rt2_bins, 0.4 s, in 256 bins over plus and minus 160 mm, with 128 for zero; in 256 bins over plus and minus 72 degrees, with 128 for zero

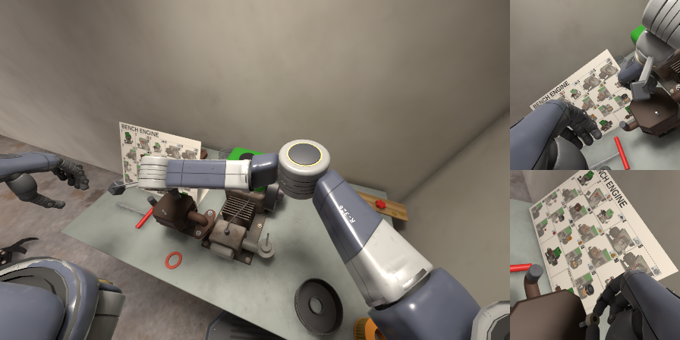R 432 298 196, 0 0 -100, 90 43 0, 4, tips 17 32 107, 18 58 108, 7 44 64, -10 42 57, -22 41 52. L 297 437 362, 0 -1 -100, -99 17 0, 35, tips 15 -22 124, 21 -72 126, 4 -72 125, -13 -73 121, -28 -74 110. Base. Head 5 47. Camera 112 10 675, 68 5 -73, 8 -100 0

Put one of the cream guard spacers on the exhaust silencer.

0 127 128 124 128 128 127 254 128 128 128 128 128 128 128 128 128 128 128 128 128 128 128 128 128 128 128 128 128 161 128 128 128 128 128 128 128 128 128 128 128 128 128 128 128 128 128 128 128 128
